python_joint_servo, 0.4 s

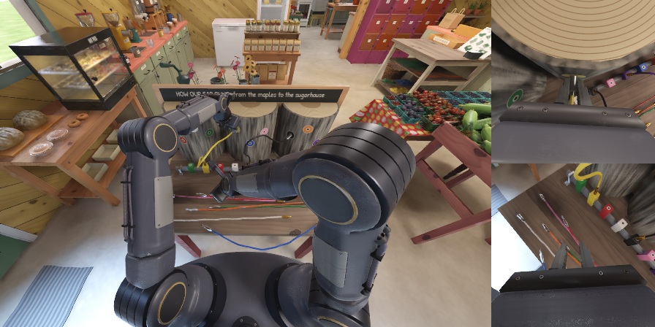R joints -64 39 -25 118 28 3 140, 396 110 202, 42 40 -81, 79 -60 12, 23. L joints -15 52 -2 58 -11 47 -16, 701 61 259, 43 -25 -87, -51 -86 0, 14. Torso joints 563. Base. Head 0 50. Camera 46 4 772, 64 0 -77, 0 -100 0
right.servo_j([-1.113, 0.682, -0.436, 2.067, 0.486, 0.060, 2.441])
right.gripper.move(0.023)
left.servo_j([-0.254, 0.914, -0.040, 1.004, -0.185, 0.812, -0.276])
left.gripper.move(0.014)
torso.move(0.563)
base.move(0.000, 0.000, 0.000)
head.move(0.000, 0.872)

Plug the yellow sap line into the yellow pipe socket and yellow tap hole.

right.servo_j([-1.095, 0.661, -0.469, 2.089, 0.445, 0.127, 2.392])
left.servo_j([-0.248, 0.895, -0.037, 1.032, -0.181, 0.800, -0.279])
left.gripper.move(0.026)
base.move(0.001, 0.000, -0.002)
